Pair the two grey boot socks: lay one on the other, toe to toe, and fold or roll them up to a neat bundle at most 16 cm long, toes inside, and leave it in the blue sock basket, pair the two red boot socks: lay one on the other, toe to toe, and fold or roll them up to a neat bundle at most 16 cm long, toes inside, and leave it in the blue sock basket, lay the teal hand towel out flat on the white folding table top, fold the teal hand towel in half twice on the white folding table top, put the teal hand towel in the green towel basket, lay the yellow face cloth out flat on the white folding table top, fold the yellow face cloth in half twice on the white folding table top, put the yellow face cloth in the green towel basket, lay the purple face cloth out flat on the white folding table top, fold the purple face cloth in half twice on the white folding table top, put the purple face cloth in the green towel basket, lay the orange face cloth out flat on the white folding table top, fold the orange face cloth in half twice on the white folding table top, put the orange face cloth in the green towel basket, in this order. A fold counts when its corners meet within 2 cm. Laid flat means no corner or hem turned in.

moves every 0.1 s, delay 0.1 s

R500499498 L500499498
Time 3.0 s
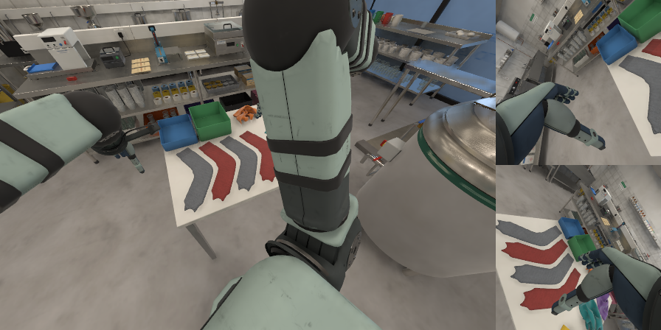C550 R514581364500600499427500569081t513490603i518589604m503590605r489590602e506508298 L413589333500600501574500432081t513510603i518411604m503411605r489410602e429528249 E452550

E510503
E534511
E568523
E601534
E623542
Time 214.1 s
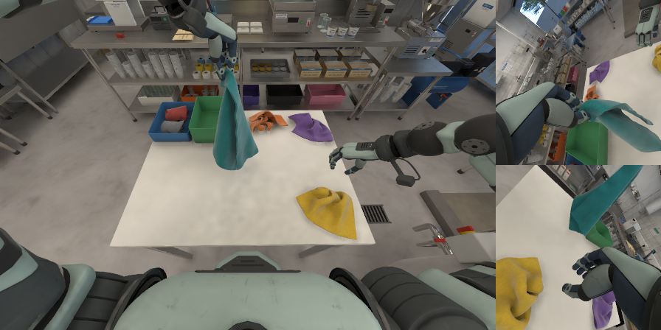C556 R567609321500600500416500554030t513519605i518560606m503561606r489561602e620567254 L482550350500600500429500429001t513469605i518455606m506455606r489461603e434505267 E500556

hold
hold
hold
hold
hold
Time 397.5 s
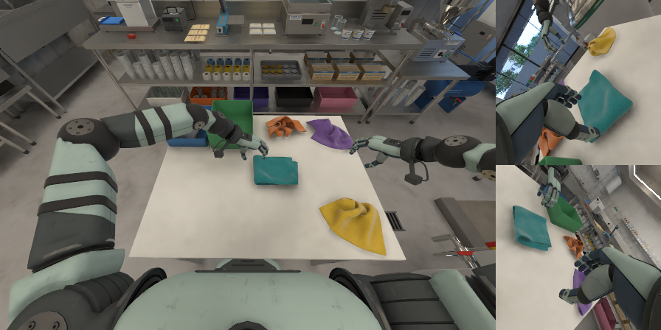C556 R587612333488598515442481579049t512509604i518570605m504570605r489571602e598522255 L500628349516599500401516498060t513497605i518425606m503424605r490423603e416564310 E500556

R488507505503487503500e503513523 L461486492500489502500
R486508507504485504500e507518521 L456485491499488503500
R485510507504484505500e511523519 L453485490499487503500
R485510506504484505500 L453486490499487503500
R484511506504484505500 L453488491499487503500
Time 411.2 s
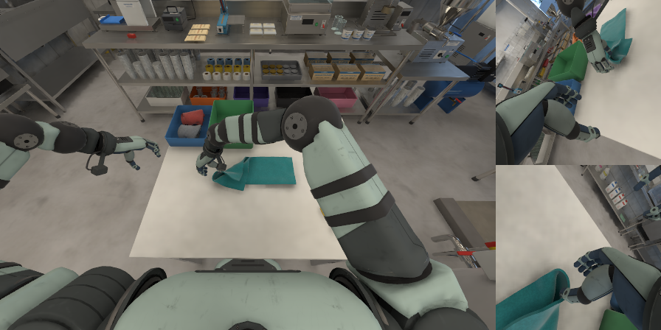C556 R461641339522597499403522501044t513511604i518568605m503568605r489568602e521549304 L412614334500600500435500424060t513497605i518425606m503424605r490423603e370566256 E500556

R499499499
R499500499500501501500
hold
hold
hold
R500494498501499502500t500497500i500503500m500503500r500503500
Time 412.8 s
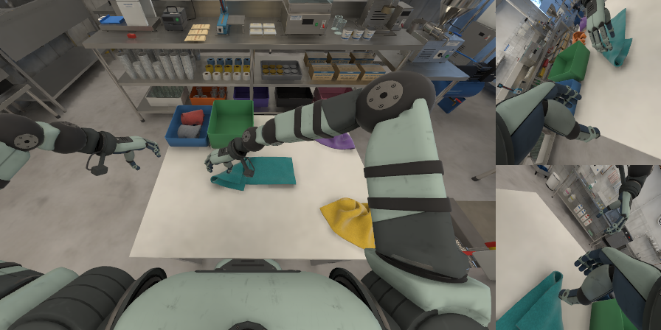C556 R472629333484599503402483508050t513508604i518570605m503570605r489571602e550541306 L411614334500600500434500424060t513497605i518425606m503424605r490423603e370566256 E500556

R531501490501503516500
R527506492501503515500
R526511493502504515500
R524516493502504515500
R523520494502504515500
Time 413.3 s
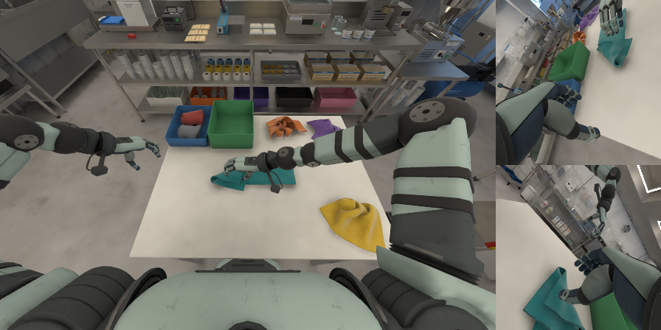C556 R486632329457590508411457514050t513508604i518571605m503571605r489571602e574550305 L411614334500600500434500424060t513497605i518425606m503424605r490423603e370566256 E500556

R520521495502504514500
R516520496502503512500
R511515496502502508500
R508510497501501505500
hold
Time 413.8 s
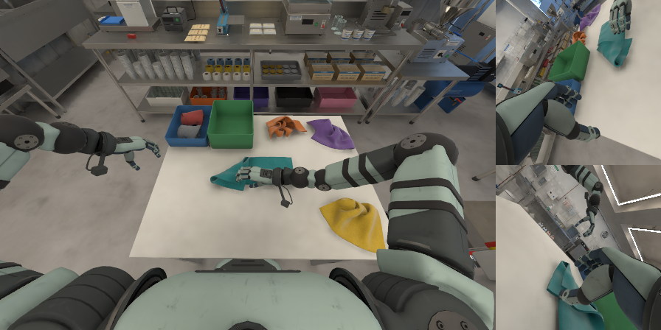C556 R493641327441580514422439517050t513508604i518571605m503571605r489571602e585569304 L411614334500600500434500424060t513497605i518425606m503424605r490423603e370566256 E500556

R501501499
hold
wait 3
R501499501500500501500
R502498503
R504496506500499501500
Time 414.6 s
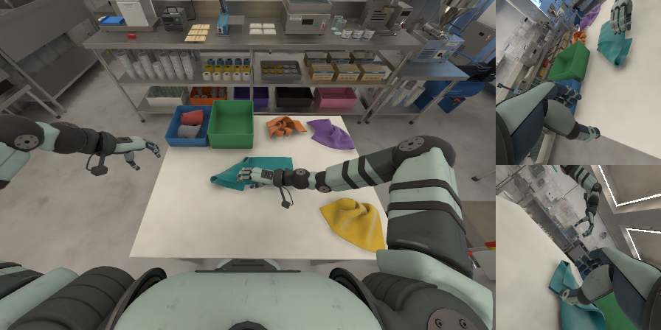C556 R494642327440579514423438517050t513508604i518571605m503571605r489571602e586571303 L411614334500600500435500424060t513497605i518425606m503424605r490423603e370566256 E500556

R505495509500498501500
R505495512501497501500
R505496514501497502500
R504497515500497502500
R503498515500497502500
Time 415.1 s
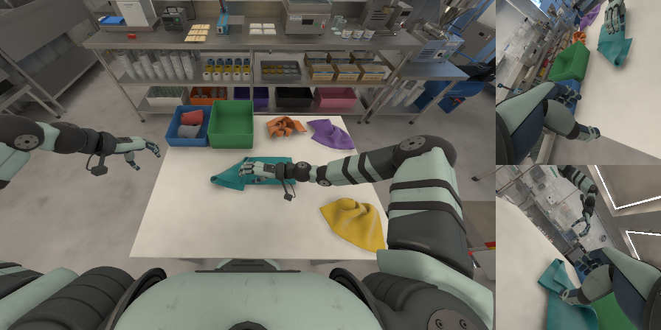C556 R496640333438577512424436514050t513508604i518571605m503571605r489571602e586571303 L411614334500600500435500424060t513497605i518425606m503424605r490423603e370566256 E500556

R502499514500497501500
R502501514500497501500
R501502515500498501500
R501502515500498502500
R500503515501498502500
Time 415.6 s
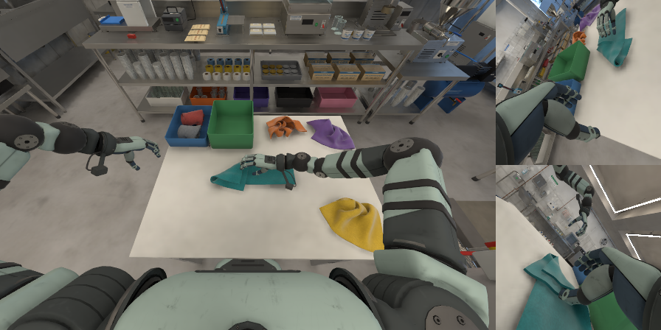C556 R497640341435576508425435510050t513508604i518571605m503571605r489571602e583574305 L411614334500600500435500424060t513497605i518425606m503424605r490423603e370566256 E500556

R500504515501498501500
R498504515500498501500
R496503514500498501500
R493503512500498501500
R490502510501499502500
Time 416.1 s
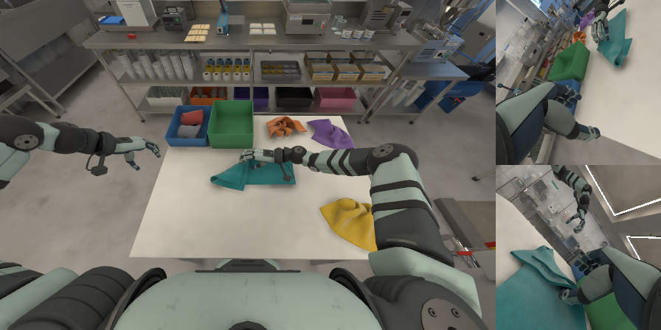C556 R496643350433574506426433507050t513508604i518571605m503571605r489571602e578581307 L411614334500600500435500424060t513497605i518425606m503424605r490423603e370566256 E500556

R487502505
R486501500
R486500497500501500500
R488499494
R491499490500502501500
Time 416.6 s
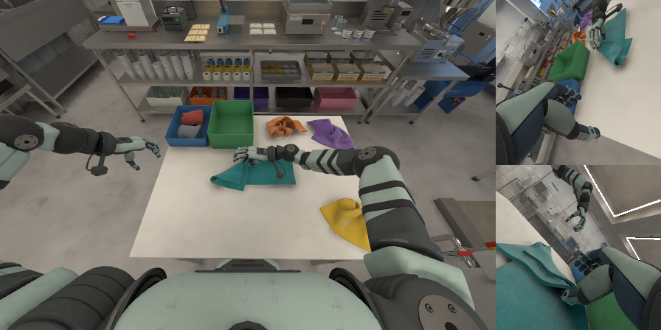C556 R489644352432573506427432506050t513508604i518571605m503571605r489571602e573585309 L411614334500600500435500424060t513497605i518425606m503424605r490423603e370566256 E500556

R495499486500503501500
R499498483500504500500
R501498481500503500500
R500498480500503500500e510494497
R499498481500503500500
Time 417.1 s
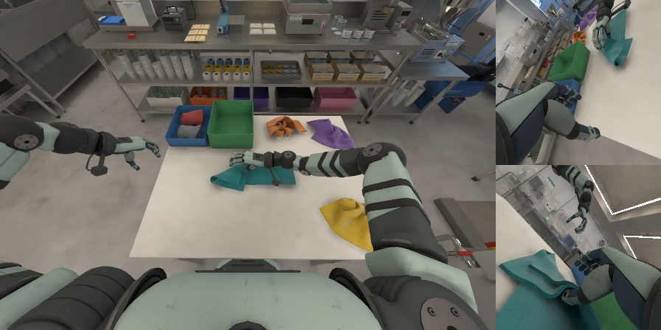C556 R486643345432573509428431510050t513508604i518571605m503571605r489571602e574581308 L411614334500600500435500424060t513497605i518425606m503424605r490423603e370566256 E500556

R499498482500504500500
R499498483500504500500
R499498484500504500500
R499498486500503500500
R499498490500502500500
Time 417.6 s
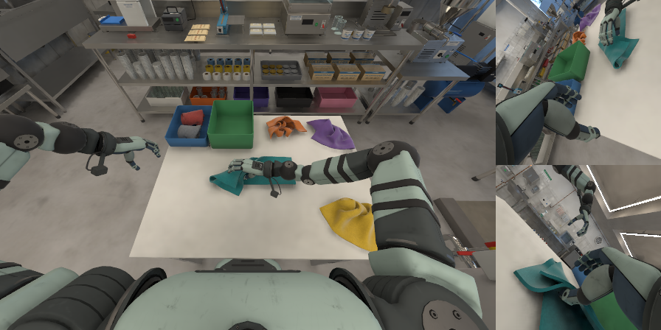C556 R485643337433573514429432515050t513508604i518571605m503571605r489571602e578579307 L411614334500600500434500424060t513497605i518425606m503424605r490423603e370566256 E500556

R500498494
hold
hold
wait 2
Rt500505500i500496500m500497500r500497500
Rt500506500i500495500m500495500r500495500
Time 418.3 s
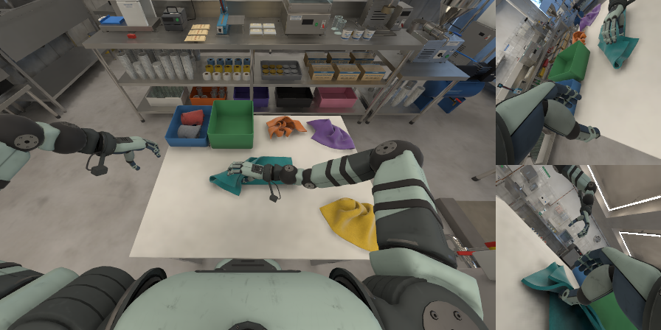C556 R484642334433573515429432516050t513508604i518570605m503570605r489571602e579578307 L411614334500600500434500424060t513497605i518425606m503424605r490423603e370566256 E500556

Ri500495500m500495500
Rt500505500i500495500m500495500r500495500
Rt500504500i500495500m500495500r500495500
Rt500504500i500495500m500495500r500495500
Rt500503500i500495500m500495500r500494500
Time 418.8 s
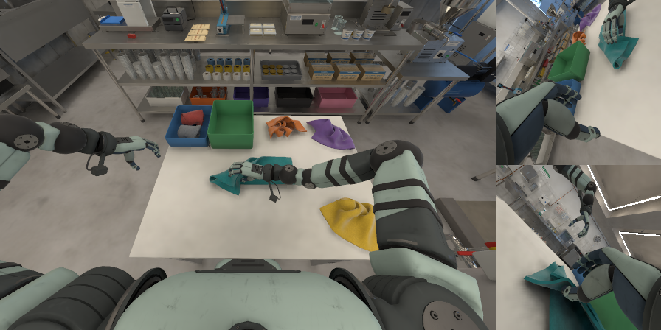C556 R484642334433573515429432516035t513516604i518563605m503563605r489563602e579578307 L411614334500600500435500424060t513497605i518425606m503424605r490423603e370566256 E500556

Rt500504500i500495500m500495500r500494500
Ri500495500m500495500r500494500
Rt500504500i500495500m500495500r500494500
Rt500504500i500495500m500495500r500494500
Rt500504500i500495500m500495500r500494500
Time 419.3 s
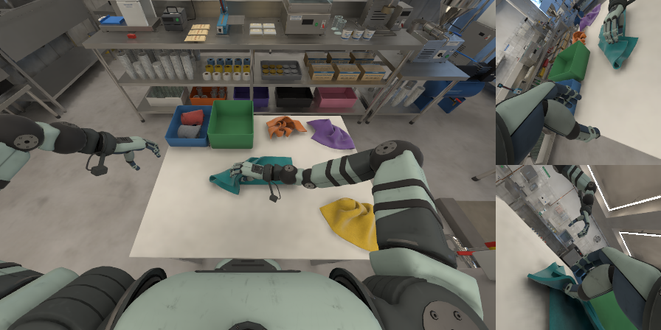C556 R484642334433573515429432516023t513520604i518555605m503555605r489555602e579578307 L411614334500600500435500424060t513497605i518425606m503424605r490423603e370566256 E500556

Rt500504500i500495500m500495500r500494500
Rt500504500i500495500m500495500r500494500
Rt500504500i500495500m500495500r500494500
Rt500505500i500494500m500495500r500494500
Rt500505500i500494500m500495500r500494499
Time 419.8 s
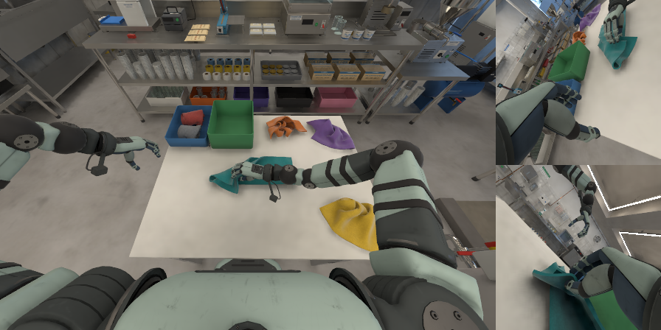C556 R484642334433573515429432516010t513526604i518548606m503548605r489546603e579578307 L411614334500600500435500424060t513497605i518425606m503424605r490423603e370566256 E500556

Rt500505500i500494500m500495500r500494499
Rt500506500i500493499m500494500r500495500
Rt500507500i500493498m500494500r500497500
Rm500494499
Rt501511497i499493498m501496498
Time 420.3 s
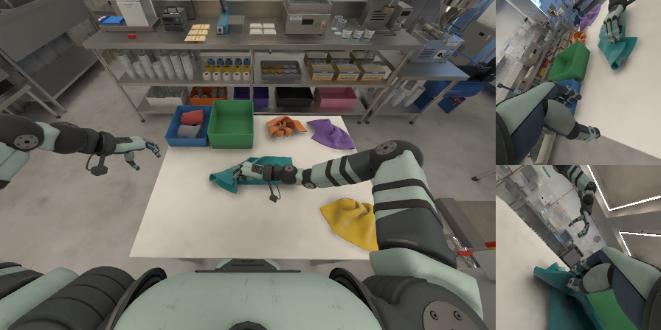C556 R484642334433573515429432516002t512528606i519542606m503542607r489539602e579578307 L411614334500600500435500424060t513497605i518425606m503424605r490423603e370566256 E500556

Rt502519493i498489495m501493496
Rt502525491i497486494m501491495
hold
R501500499
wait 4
R501500499
hold
hold
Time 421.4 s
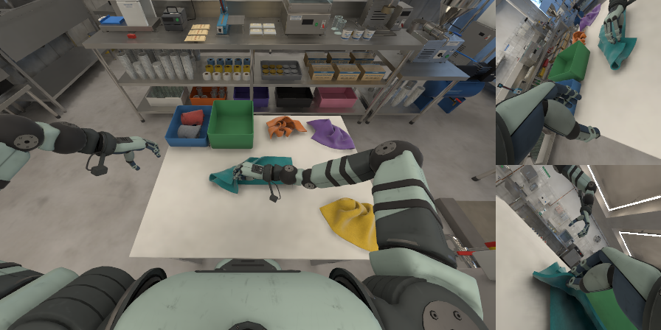C556 R484642334433573515429432516000t512529606i519541605m501542607r489538602e579578307 L411614334500600500435500424060t513497605i518425606m503424605r490423603e370566256 E500556

hold
hold
hold
hold
R501500499
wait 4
R502500498
hold
R501499499500501501500
hold
hold
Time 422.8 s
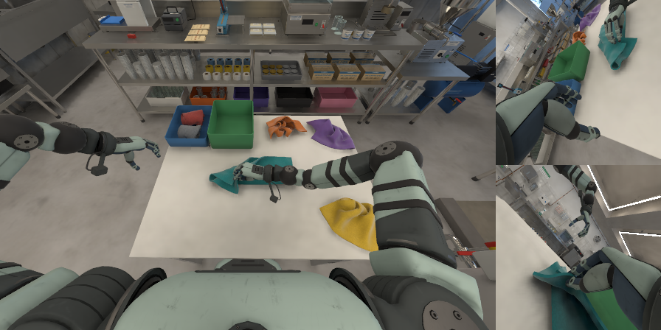C556 R485643334433573515429431516000t512529606i519541605m501542607r489538602e579579307 L411614334500600500435500424060t513497605i518425606m503424605r490423603e370566256 E500556

hold
R501497500500501499500
R500494501500502497500
R498489502499505495500
R497485504498507493500
R496483506497509491500
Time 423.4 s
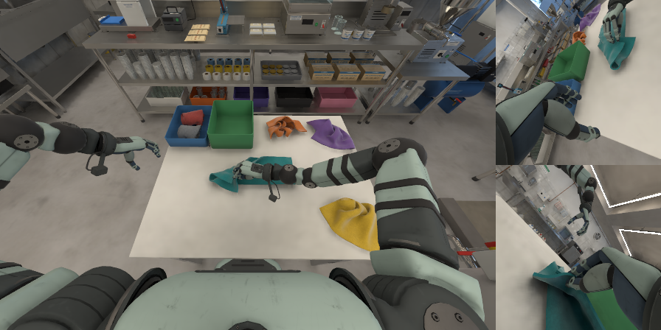C556 R484641335436575517427434520000t512529606i519541605m501542607r489538602e579575307 L411614334500600500435500424060t513497605i518425606m503424605r490423603e370566256 E500556

R496483507497511489500
R496487507496512490500
R495491508495512491500
R495493509495512492500
R495493510495513492500
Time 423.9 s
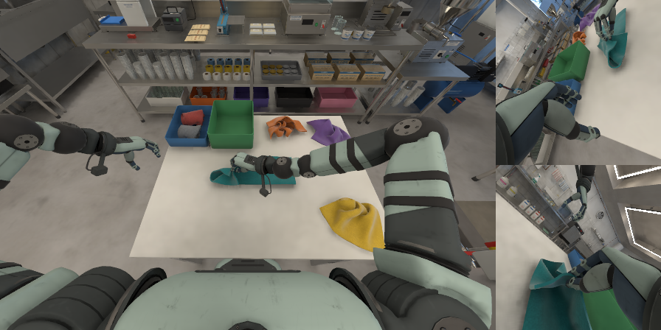C556 R482634339454586522423449538000t511529606i519540605m501542607r489538602e575561307 L411614334500600500435500424060t513497605i518425606m503424605r490423603e370566256 E500556

R495495510494513492500
R495495509494513492500
R495496509495512492500e478483500
R495496510495513492500e476485500
R496497510495513492500
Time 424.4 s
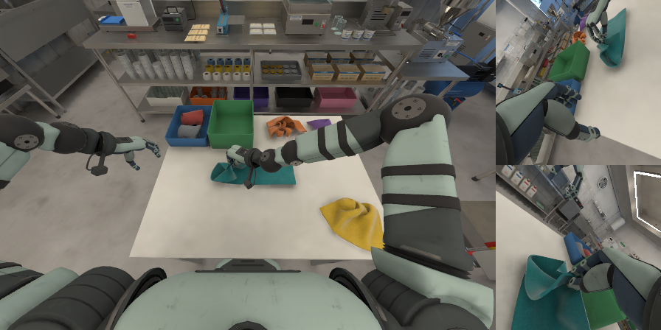C556 R480632345472594521428465560000t511529606i519540605m501542607r489538602e565550308 L411614334500600500435500424060t513497605i518425606m503424605r490423603e370566256 E500556

R496498510495513492500
R495499510493513493500
R495500511492513495500
R495502510492513495500
R495504510492513495500
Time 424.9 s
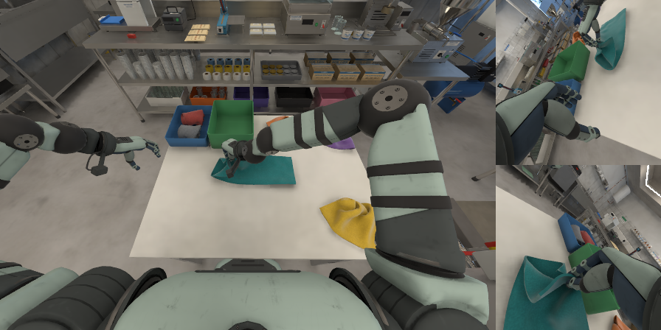C556 R478631350488598514441481579000t511529606i519540605m501541607r489538602e551544308 L411614334500600500435500424060t513497605i518425606m503424605r490423603e370566256 E500556

R495505510492512495500
R495506510492512495500
R494507510492513496500
R494508509492513496500
R495508508493511496500
